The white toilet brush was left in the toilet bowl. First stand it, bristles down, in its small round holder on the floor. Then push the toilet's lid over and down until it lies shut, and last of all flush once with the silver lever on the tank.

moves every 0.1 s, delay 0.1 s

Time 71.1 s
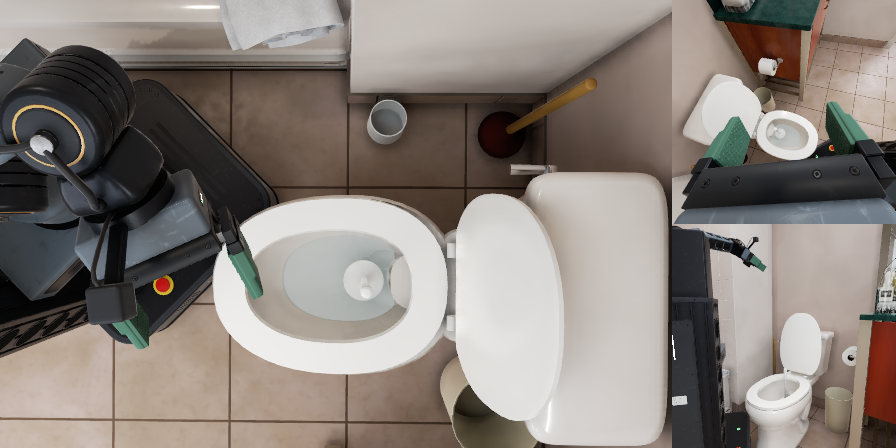C591 R467636230531557424409495460094e370627266

hold
R500505499499504499500
R501514496498510497500
R503525494497518494500
R503533492496525492500
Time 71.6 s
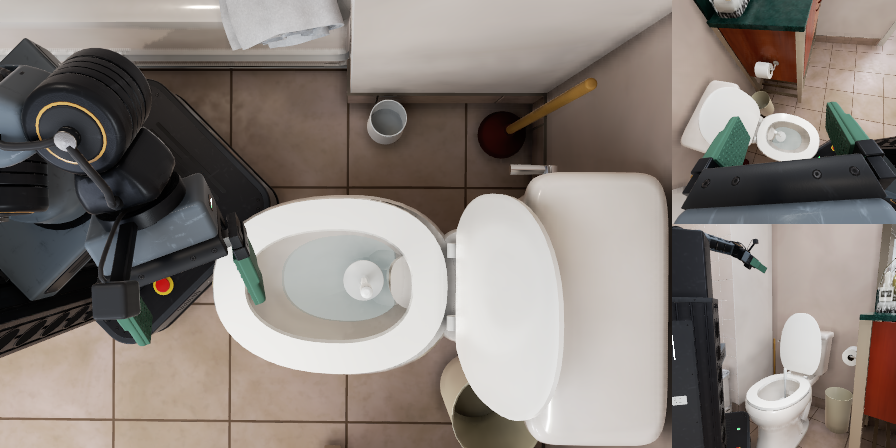C591 R467642228522554419404499473094e373627266

R503538491496529491500
R503541490495531490500
R502542491495532490500
R502542492495531490500
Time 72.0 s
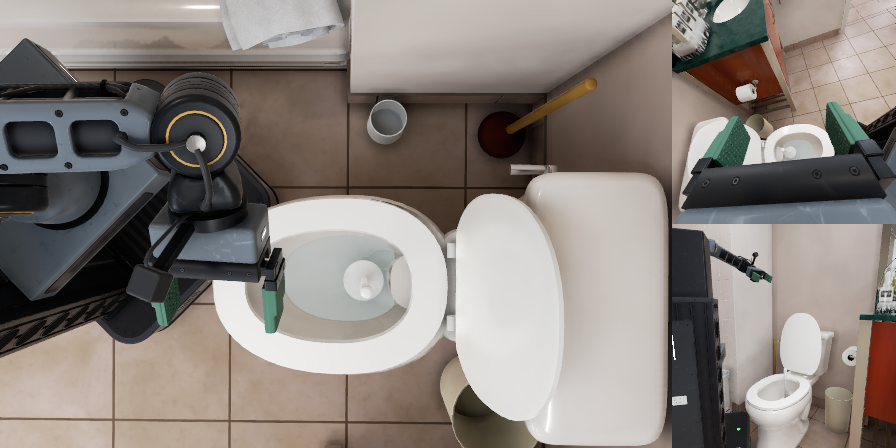C591 R469659224491547412402512516094e389625267

R502543492495532490500
R503542493495531490500
R503542493495532490500
R503541494495532490500
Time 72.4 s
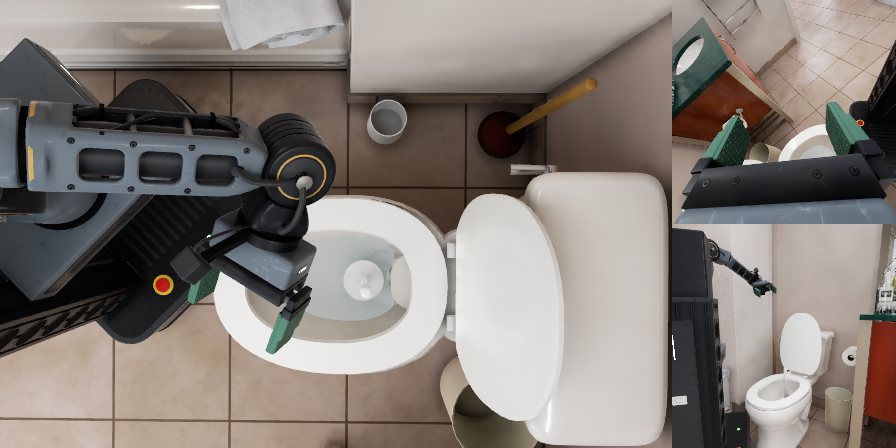C591 R470677221458545421422528557094e410629266

R503541494495532490500
R503539495495531490500
R503539496496531491500
R503538496496531491500
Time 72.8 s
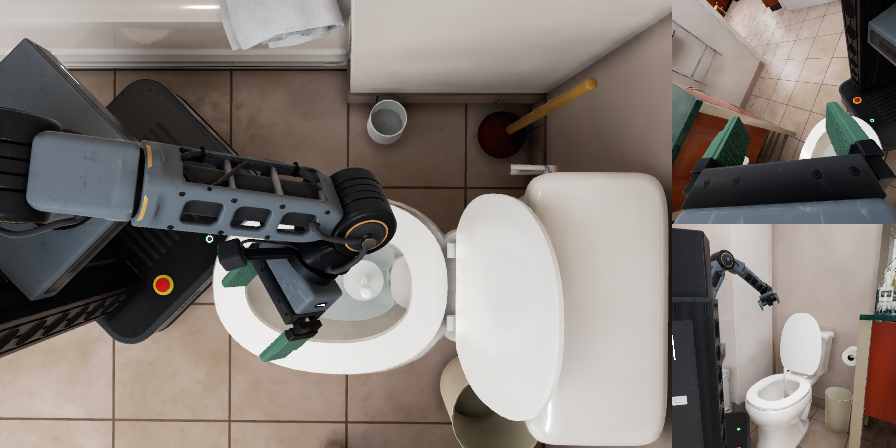C591 R471692219435547440455540580094e424635262

R503538496496531491500
R504538497495532491500
R505537498495532491500
R505537498496532491500
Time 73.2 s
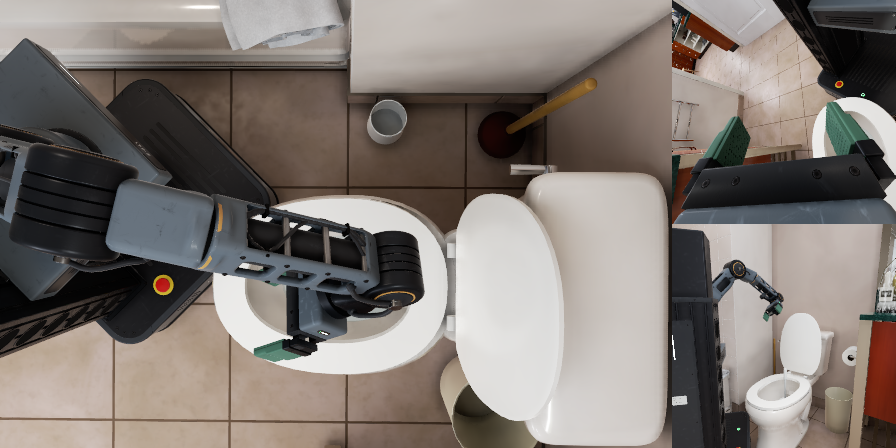C591 R473710218420554476507550587094e440647252

R505536497496532491500
R506536497496532491500
R507535498496532491500
R507535498496532491500
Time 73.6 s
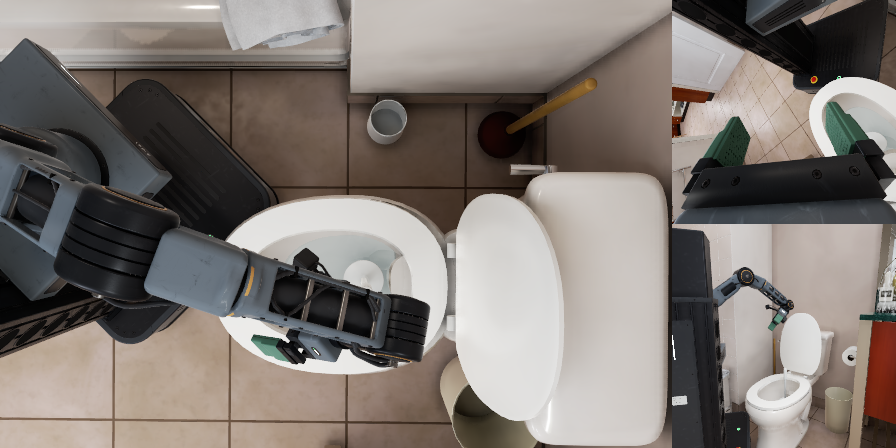C591 R475723217422563506546551573094e444654245

R507535497496531491500
R508534497496531491500
R510535498495532491500
R511535499495532491500
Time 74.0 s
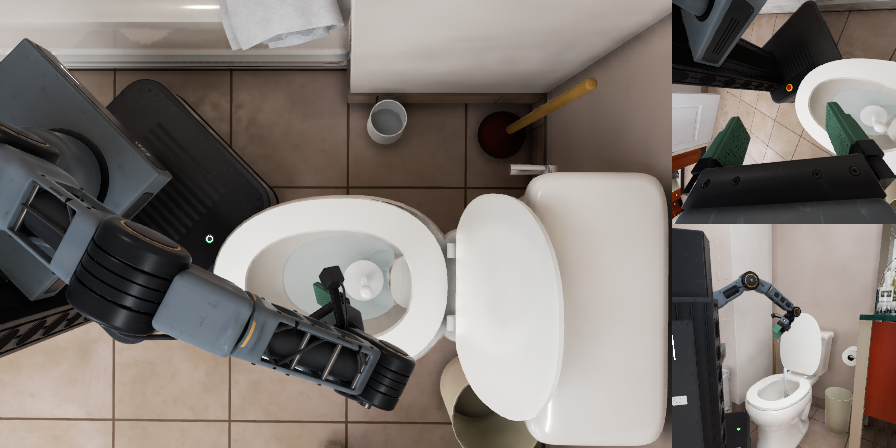C591 R479740216444574537582546534094e444661234

R511534499496532491500
R512534498496532491500
R513535498495532491500
R515535499495532491500
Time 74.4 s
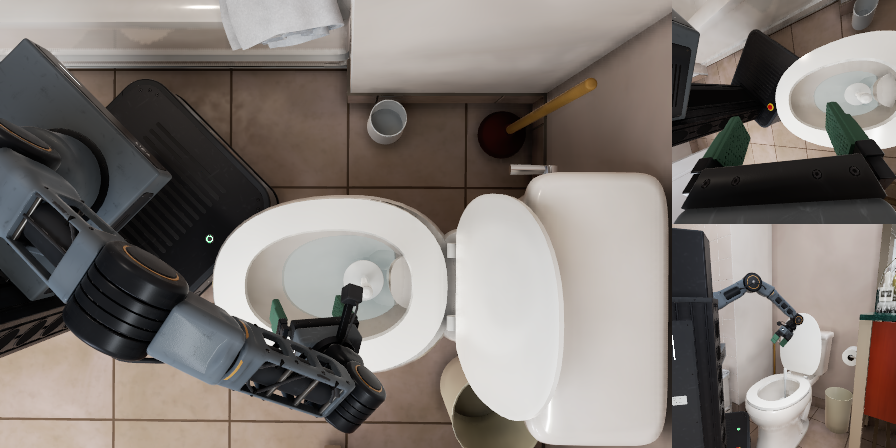C591 R484754215474582552593536490094e442663229

R516534499495532491500
R516534499495532491500
R516535499494532490500
R517534500494531490500
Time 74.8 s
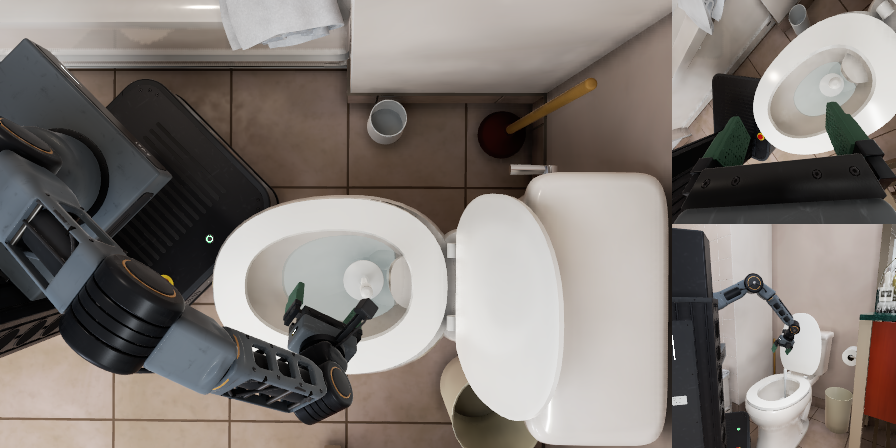C591 R491769214510586550581522446094e441664225

R518535500494532491500
R519534500494532491500
R518532500494530491500
R517530501495528492500
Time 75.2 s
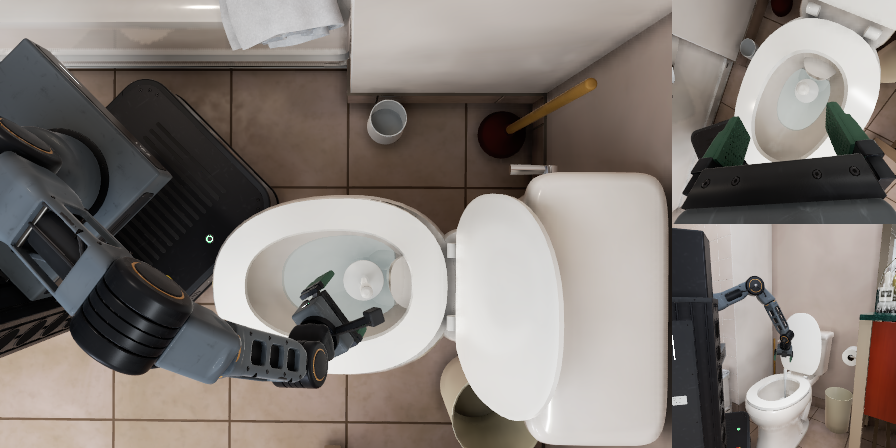C591 R498781213537587534553510416094e443667225

R514526500495524493500
R511521500496518495500
R507514501497512497500
R504505501498505498500
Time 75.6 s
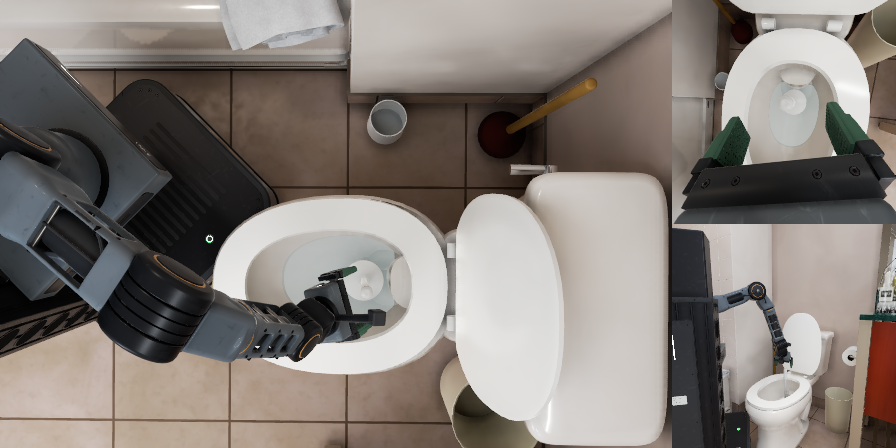C591 R504792213552584513523501403094e448674227

R501501501
hold
hold
R503508501500500500462
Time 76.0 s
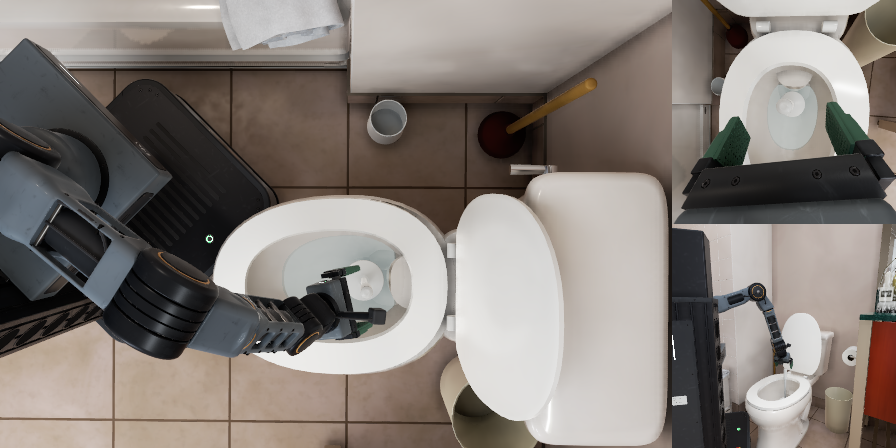C591 R504793213553584512522500402094e448674227

R507517501
R509525501
R510527501
R511529502
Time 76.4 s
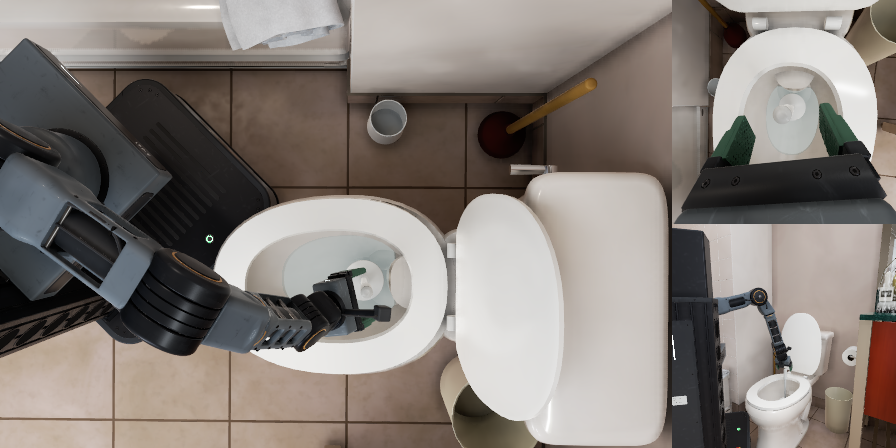C591 R507800214553584512522500402075e451680227

R511528502
R509523501
R506516500
R503508500
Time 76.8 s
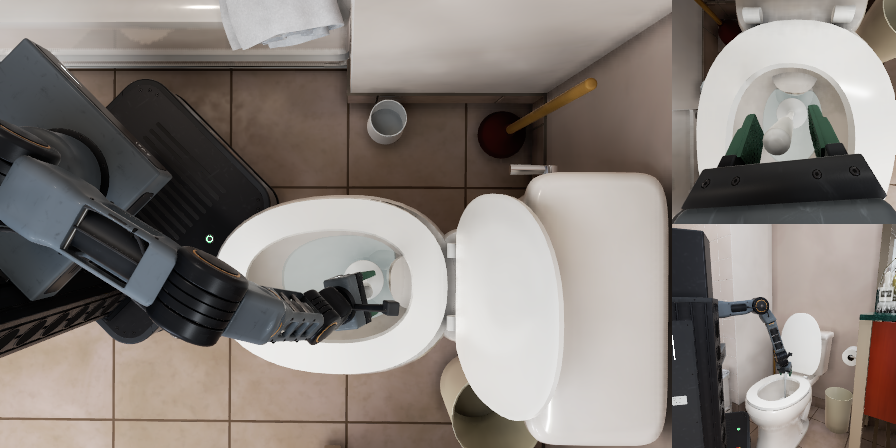C591 R511811214553584512522500402056e454692227

hold
hold
R500500500500500500460
R500500500500500500460
R500500500500500500460
